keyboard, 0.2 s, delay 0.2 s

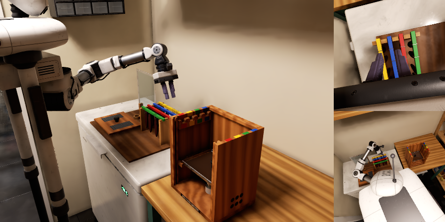R 5 423 1221, 21 93 -30, -82 0 -57, 26. Base. Camera 1504, -1 38 93, 100 3 0

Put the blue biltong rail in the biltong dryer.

> a1
